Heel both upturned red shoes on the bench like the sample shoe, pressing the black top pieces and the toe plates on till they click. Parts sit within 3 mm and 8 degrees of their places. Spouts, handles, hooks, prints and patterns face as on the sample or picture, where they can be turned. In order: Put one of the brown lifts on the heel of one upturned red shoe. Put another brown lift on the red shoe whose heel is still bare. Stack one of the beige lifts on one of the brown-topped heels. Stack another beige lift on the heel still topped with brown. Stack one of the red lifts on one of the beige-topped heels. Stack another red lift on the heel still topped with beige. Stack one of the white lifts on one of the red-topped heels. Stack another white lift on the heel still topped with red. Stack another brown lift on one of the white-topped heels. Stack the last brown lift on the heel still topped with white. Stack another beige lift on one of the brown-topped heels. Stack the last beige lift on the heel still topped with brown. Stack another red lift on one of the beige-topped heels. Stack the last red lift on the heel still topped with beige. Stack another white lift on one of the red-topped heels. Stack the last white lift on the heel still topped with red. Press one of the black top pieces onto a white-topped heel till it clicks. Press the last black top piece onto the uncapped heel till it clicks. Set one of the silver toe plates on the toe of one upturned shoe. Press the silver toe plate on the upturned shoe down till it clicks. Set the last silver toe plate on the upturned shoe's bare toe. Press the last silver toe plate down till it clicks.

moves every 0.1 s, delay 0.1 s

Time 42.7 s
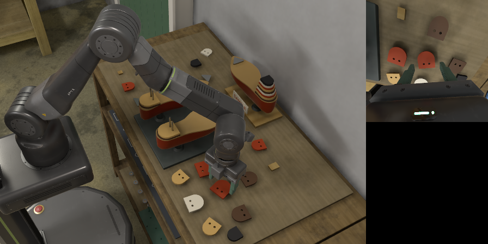C550 R532756407500600500574500432066e464640434

hold
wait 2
R498499501500499500500
hold
hold
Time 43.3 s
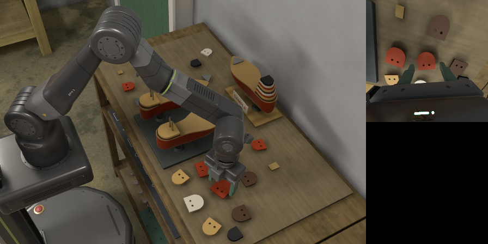C550 R532758407500600500574500433066e465641433

hold
R499502500
R499510500500501500500
R498516500
R498513501
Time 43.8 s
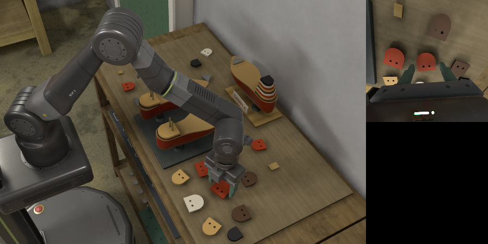C550 R532761407500600500574500432066e466642433

R498507501500500500475
hold
hold
hold
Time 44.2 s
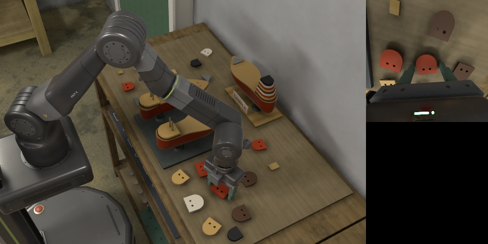C550 R532764407500600500574500432066e468644433

hold
hold
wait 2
R499489500
R498478501500502499500
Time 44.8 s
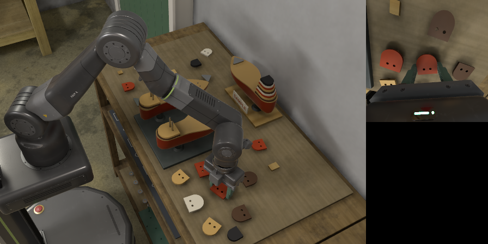C550 R532764407500600500574500432052e468644433

R495464504500510499500
R491456508500519500500
R487456511500530501500
R485463514500537501500
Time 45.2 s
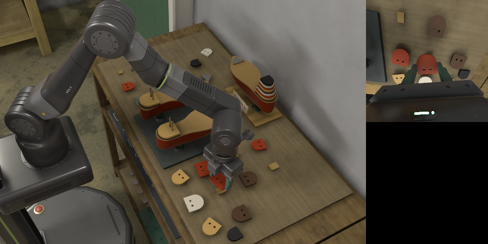C550 R530750408501600500563500422052e460636435

R484469516500540500500
R483473516500541500500
R483477515500542500500
R483479515500542500500
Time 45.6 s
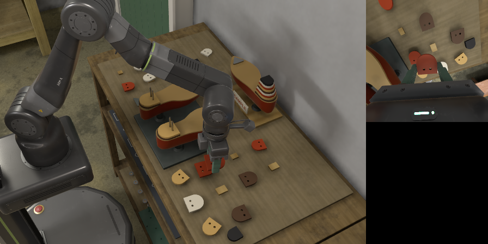C550 R524736414500600500510500401052e449628439

R483480516500542500500
R483481516500542500500
R483483515501542500500
R483484515501542500500
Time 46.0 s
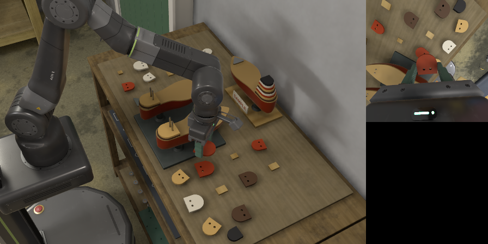C550 R517728421500600499450500414052e440622442

R483484515500542500500
R483486516500541500500
R483488515500541500500
R483489515500542500500
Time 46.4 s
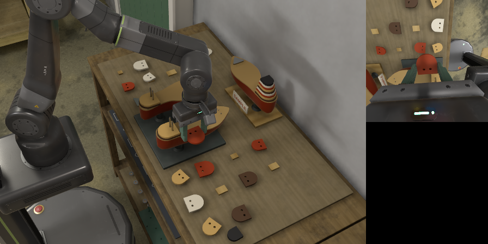C550 R510721427500600500409500459052e430618444

R483491516500542500500
R483493516501542500500
R483495515501542500500
R483497515500542500500
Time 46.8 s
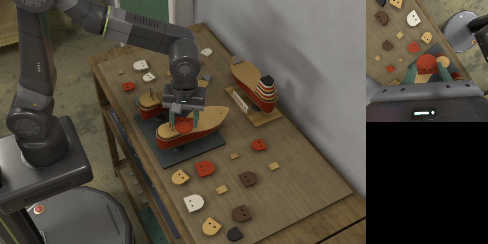C550 R503718434500600500402500520052e422615446

R484499515500541500500
R485501515500540500500
R486506513500535500500
R488509510500528500500
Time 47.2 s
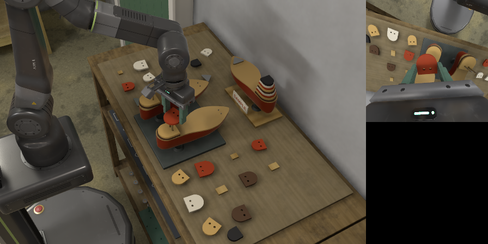C550 R496717440500600500431500573052e416614448

R493512506500517500500
R497514503500508500500
R499509501
hold
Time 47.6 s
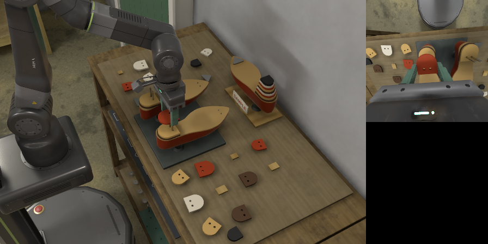C550 R493723443500600500455500589052e416614448

hold
hold
hold
R500501500
R499502500
